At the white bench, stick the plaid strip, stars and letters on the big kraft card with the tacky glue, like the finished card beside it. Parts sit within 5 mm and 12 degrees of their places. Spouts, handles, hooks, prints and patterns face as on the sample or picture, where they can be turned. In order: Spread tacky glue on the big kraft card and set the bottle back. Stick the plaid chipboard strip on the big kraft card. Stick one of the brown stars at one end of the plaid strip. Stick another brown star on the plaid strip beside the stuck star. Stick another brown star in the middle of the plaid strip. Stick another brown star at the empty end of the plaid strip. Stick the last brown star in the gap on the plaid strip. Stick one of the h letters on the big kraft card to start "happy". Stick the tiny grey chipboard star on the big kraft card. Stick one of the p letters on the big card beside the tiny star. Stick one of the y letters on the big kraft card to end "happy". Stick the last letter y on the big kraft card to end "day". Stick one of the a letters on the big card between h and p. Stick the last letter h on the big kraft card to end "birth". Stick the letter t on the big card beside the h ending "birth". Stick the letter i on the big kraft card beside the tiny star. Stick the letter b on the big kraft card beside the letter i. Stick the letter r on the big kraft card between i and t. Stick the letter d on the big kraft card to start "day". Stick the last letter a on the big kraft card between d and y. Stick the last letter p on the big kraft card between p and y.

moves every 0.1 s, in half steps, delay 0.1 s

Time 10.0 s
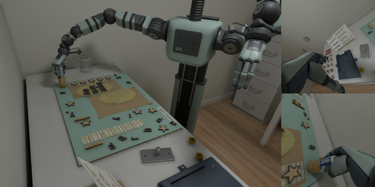C530 R387620511500600499454499411021t513524604i518557605m503557605r490551602e456543562 L578557384500600499553501585081t513510603i518411604m503411605r489410602e650513436

R503436502
R512426501500502500500
R531426499t501510497i500493498e516476532
R544442501t501512497m501495499e517490541
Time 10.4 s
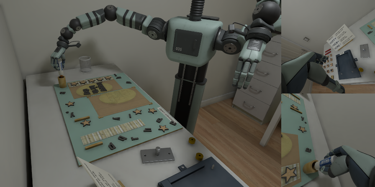C530 R389607511500600499453499412021t513523604i517557605m503557605r490551602e459538567 L578557384500600499553501585081t513510603i518411604m503411605r489410602e650513436

R542470501500496500500t501513497i500492498e512506534
R535490494500494500500t501511497i500493498e500538520
R532498494500492500500t500509498i499495499m500496499e495566519
R533500503500492500500e499560517
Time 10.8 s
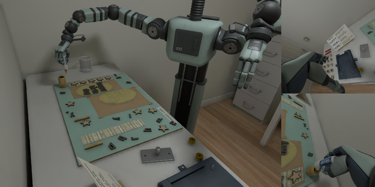C530 R396601510500600499456499410020t513523604i518556605m504557606r490551602e460542572 L578557384500600499553501585081t513510603i518411604m503411605r489410602e650513436

R535498504500494500500
R537496501500492500500m500496498
R554504498503480500500
R574512496500468500500e509550514
